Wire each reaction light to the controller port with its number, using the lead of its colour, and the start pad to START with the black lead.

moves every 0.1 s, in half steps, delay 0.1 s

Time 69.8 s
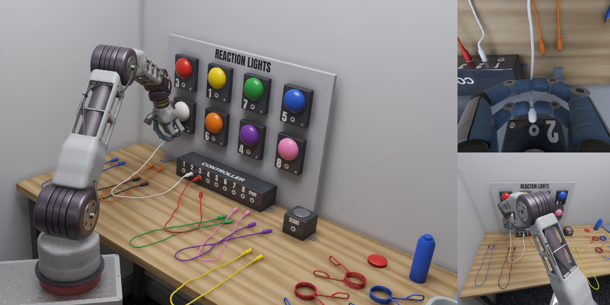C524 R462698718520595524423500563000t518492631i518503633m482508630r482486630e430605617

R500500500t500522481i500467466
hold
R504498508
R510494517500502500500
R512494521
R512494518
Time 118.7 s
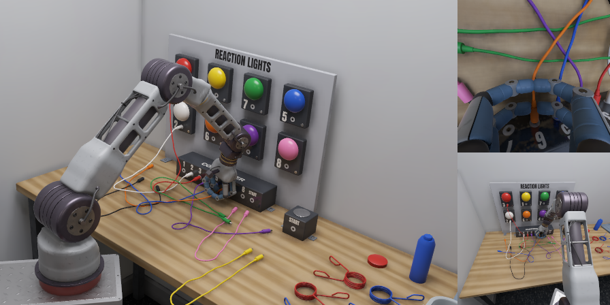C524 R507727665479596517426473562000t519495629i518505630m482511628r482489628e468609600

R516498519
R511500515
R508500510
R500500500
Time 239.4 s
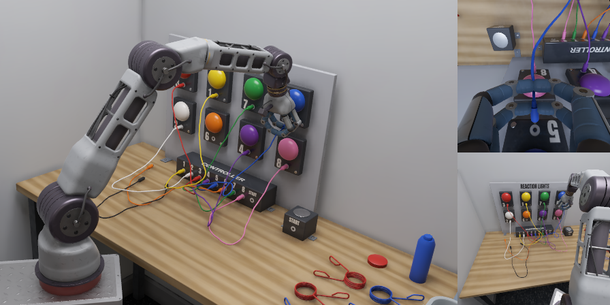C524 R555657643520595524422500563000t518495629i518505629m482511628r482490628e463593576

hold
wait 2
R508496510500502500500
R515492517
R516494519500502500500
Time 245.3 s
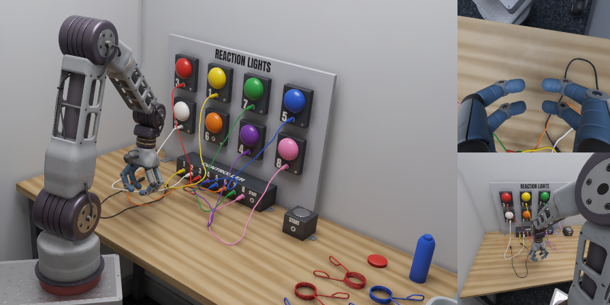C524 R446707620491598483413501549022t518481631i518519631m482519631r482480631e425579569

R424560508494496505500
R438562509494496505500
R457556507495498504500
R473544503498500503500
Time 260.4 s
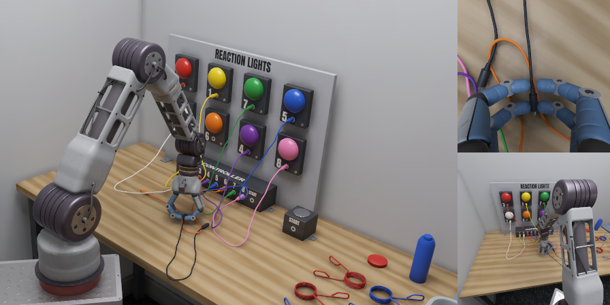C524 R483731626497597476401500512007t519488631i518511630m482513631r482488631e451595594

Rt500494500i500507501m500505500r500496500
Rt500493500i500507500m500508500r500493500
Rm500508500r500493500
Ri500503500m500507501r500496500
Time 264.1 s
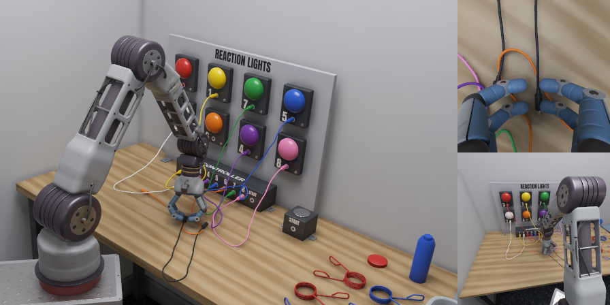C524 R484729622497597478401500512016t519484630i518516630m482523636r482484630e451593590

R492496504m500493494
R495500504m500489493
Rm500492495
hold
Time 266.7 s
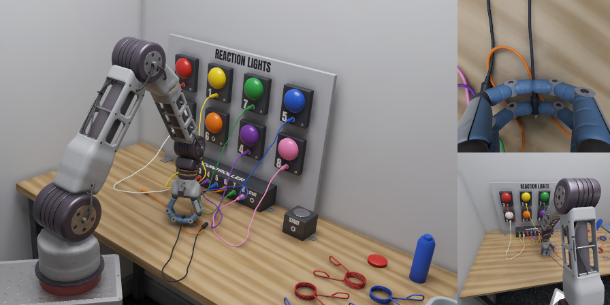C524 R482731622497597476401500512000t518493628i518505628m482513630r482490630e450594592

R500468493
R500460490
R498456489m500497499
R498464492
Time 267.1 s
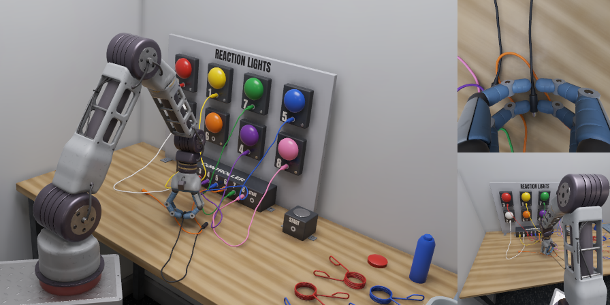C524 R482723620497597476401500512005t519489630i518511630m482512632r482487632e447590587

Rm500496498r500503498
hold
R500500500
Rm500496497r500504497
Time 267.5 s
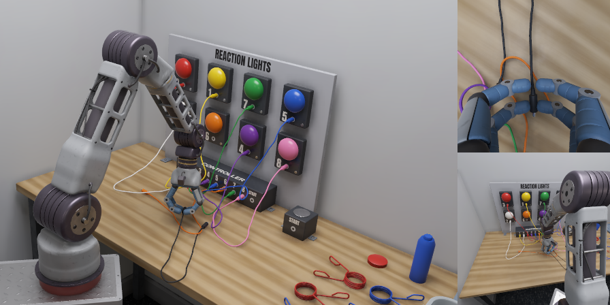C524 R482721620497597476401500512006t519489630i518511630m482512632r482487632e446589586

R502490489500502500500
R508476474500506500500r500505497
R517460454500512500500
R526450438500518500500
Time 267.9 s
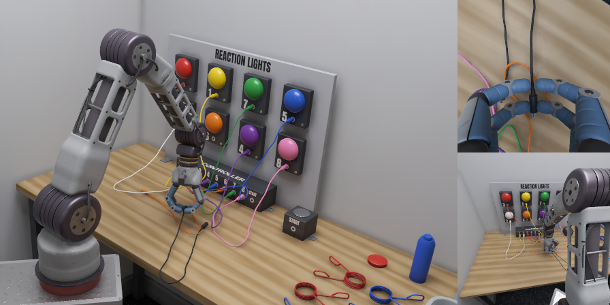C524 R483718616497597476401500515006t519489630i518511630m482512631r482487631e445588583

R535452427500524500500m500496497r500506497
R546464422500530500500
R555480424499534502500m500495497
R559492429497534501500r500506497
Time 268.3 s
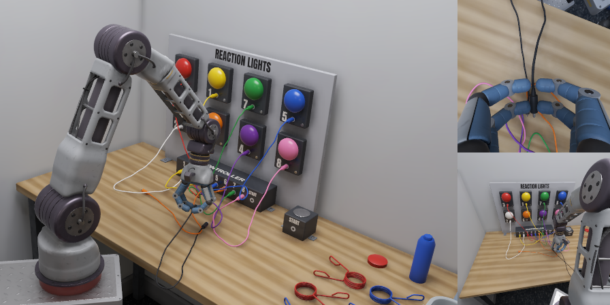C524 R491709601492597478406500534006t519489630i518511630m482512631r482488631e444583571

R561500433498534499500
R563504434498536499500r500507497
R564506435500536500500
R566508439500536500500r500507497
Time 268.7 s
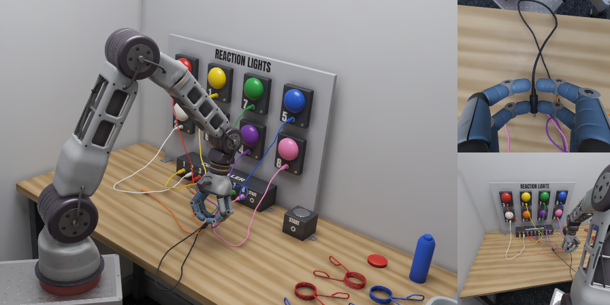C524 R504709587486597480418500557006t519489630i518511630m482512631r482488631e450584566

R572514448498536499500m500494497r500507497
R578522457498534499500
R584530470498532499500
R587538482500528500500
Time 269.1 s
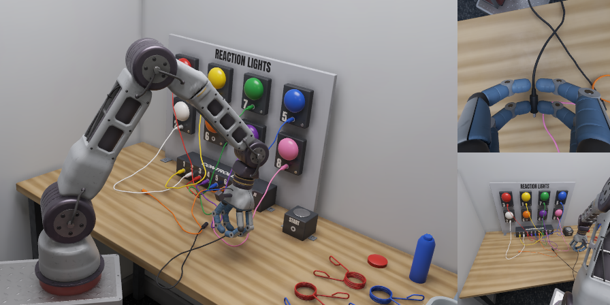C524 R519713577481597485435500576006t519489630i518511630m482512631r482488631e462589562

R584546495500526500500m500493497r500508496
R578550500499522497500
R563550504499516497500
R543548508
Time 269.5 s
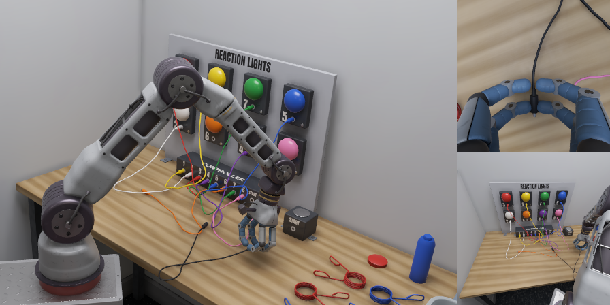C524 R538724576479597488450500587006t519489630i518511630m482512631r482489631e481602563

R524542507500504500500
R513536506m500492497
R509524504
hold
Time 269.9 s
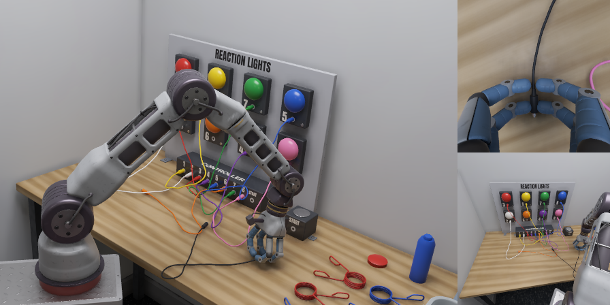C524 R541731577478597488452500588006t519489630i518511630m482512631r482489631e487606565

R500502500
Rm500492496
Rr500508495
Rt500496500i500504500m500496496r500504496
Rt500493500i500507500m500500497r500500496
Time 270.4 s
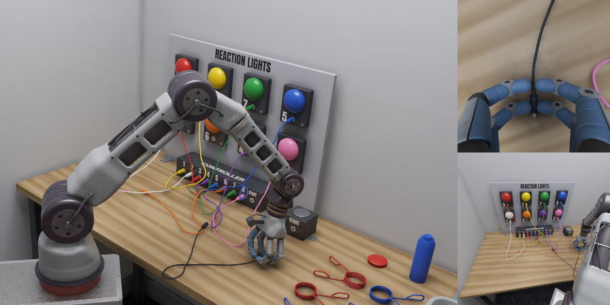C524 R542731577479597488452500588006t519489630i518511631m482512631r482488631e487607565

Rt500493500i500507500m500502497r500498496
Ri500505500m500503498r500497497
Rm500504499r500496499
Rm500504501r500496502
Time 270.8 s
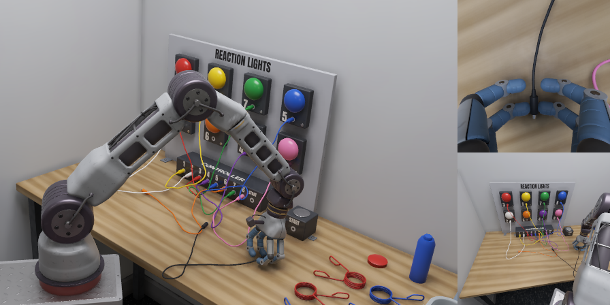C524 R541731577479597488452500588020t519482630i518518631m482514628r482486627e487607565

Rm500504502r500496503
Rm500503502r500497503
R497498498503500495500m500502502
R492498494507500486500
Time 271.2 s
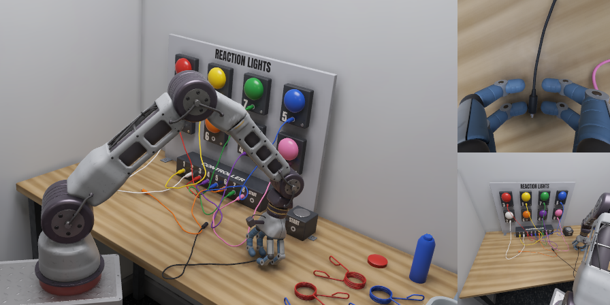C524 R541731577479597489452500588022t519481630i518519631m482519630r482481630e487607565

R488498492512500479500
R486502493514500476500
R487504494512500479500
R494508498509500484500
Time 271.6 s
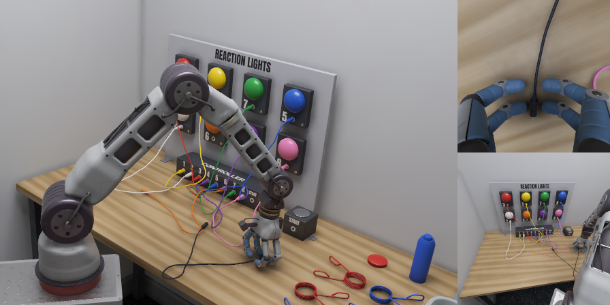C524 R539732576494600497452500588022t519481630i518519631m482519631r482481630e480600561

R500510500505500489500
R500508500
hold
hold
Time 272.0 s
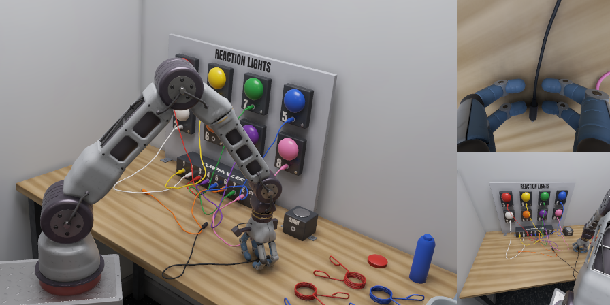C524 R539733576500600500452500588021t519481630i518519630m482519631r482481630e479599561

R498500499498500503500t500504500i500497500m500497500r500503500
R498496499494500508500t500505500i500495500m500495500r500505500
R500496500495500511500m500495500
R500496500495500511500t500503500i500495500m500495500r500505500
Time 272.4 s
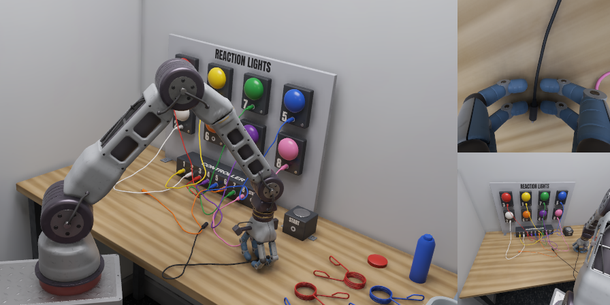C524 R539732576495600498452500588013t519486630i518515630m482515631r482485630e480600561

Rt500503500i500495500m500495500r500505500
R500500500i500495500m500495500r500505500
Rt500503500i500495500m500500499r500499500
Rt500503500i500495500m500500499
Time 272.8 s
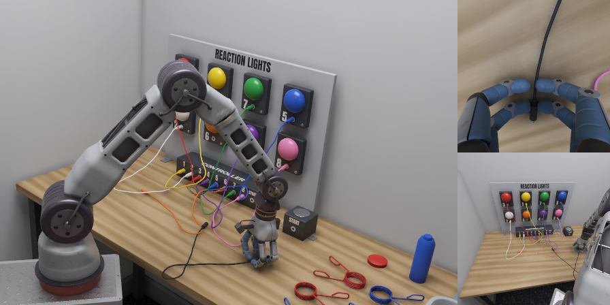C524 R539732575493600496452500588006t519488630i518510630m482513631r482488631e481601562

Rt500504500i500495500
Rt500504500i500495500
R500502500502500497500t500504500i500495500
R500504500503500492500t500504500i500495500
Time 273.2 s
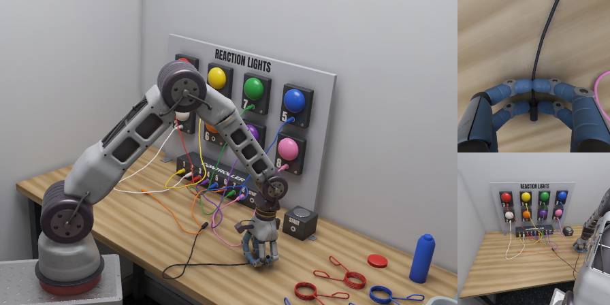C524 R539732575494600497452500588000t519493631i518505631m482513630r482486631e481600561

R500506500505500489500t500505499i500495499
R500508500505500489500t500501498i500496498m500498499r500502499
R500508500505500493500t500503497i500493496m500495498r500506497
Rt500505496i500490494m500492496r500509496
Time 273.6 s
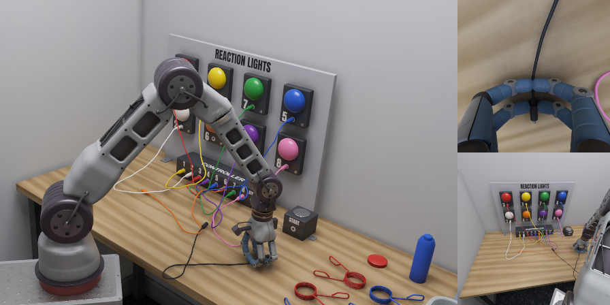C524 R539733576500600500452500588000t519492630i518505631m482512630r482487630e479599560

Rt500506497m500492496r500508496
hold
Rt500508495i500487492m500490494r500510494
Rt500515490i500478484m500481487r500520487
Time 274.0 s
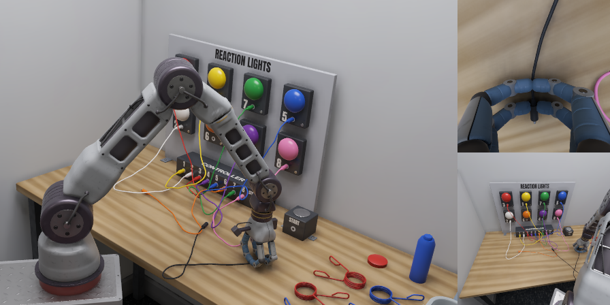C524 R539733576500600500452500588000t519492630i518505631m482511630r482488630e479599560

R502502501t500521483i500470472m500472477r500528477
R503480502501496498500t500522482i500469471m500471476r500529476
R507454507501490498500
R520434521500480500500t499520484i500470472
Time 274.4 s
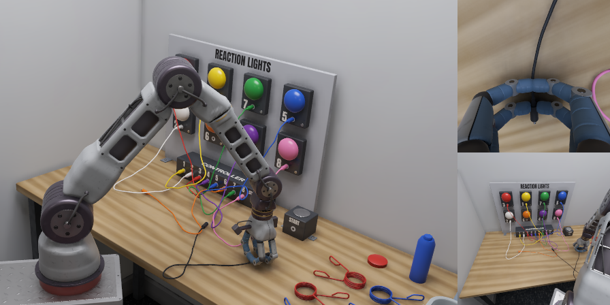C524 R539728576500600500449500586000t519495629i518504630m482511629r482488629e476597560

R535430541500472500500
R548458560500468500500
R557490573500466500500
R555522572500470500500r500529477
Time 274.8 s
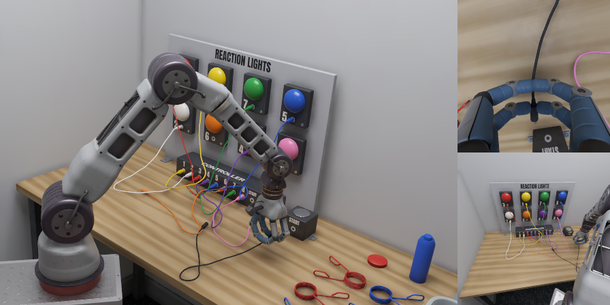C524 R549719588500600500431500573000t518495630i518504630m482511629r482488629e478599565

R548536560500478500500
R537540545500486500500
R526534533501490498500
R515518517
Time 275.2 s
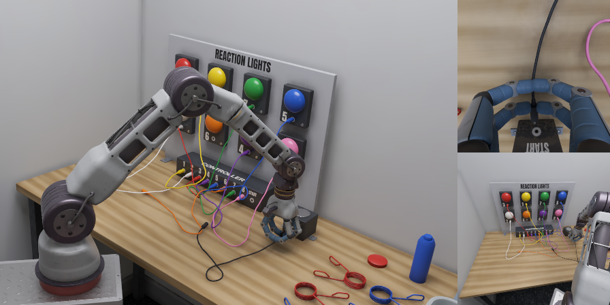C524 R556726597499600500423500564000t518495630i518504630m482511629r482489629e485606570

hold
R500500500
hold
R500500500
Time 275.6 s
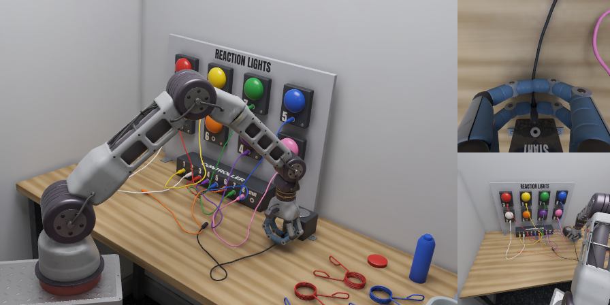C524 R557727599500600500422500563000t518495630i518504630m482511629r482489629e486608571

R502500501
R508502510
R514502519
R514502522
R514500519
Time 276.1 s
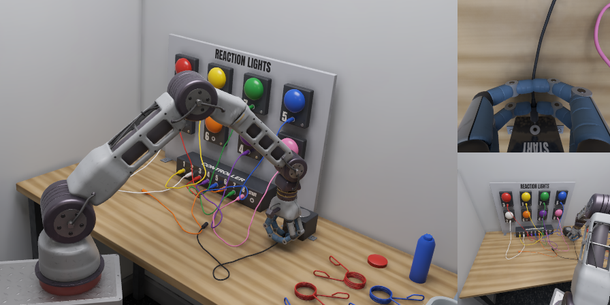C524 R559728601500600500422500563000t518495630i518504630m482511629r482489629e488610573

R511502515
R511500512
R511500512
R511498515
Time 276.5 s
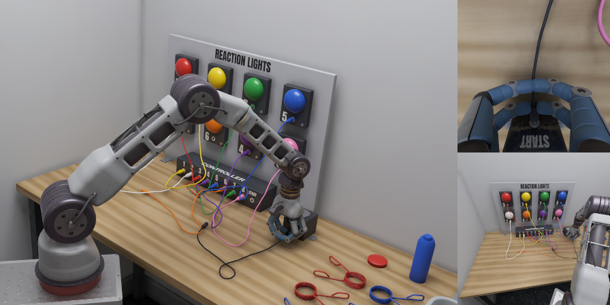C524 R562728604500600500423500563000t518495630i518504630m482511629r482489629e489612574

R514498519
R515498520
R511500515
R511500512
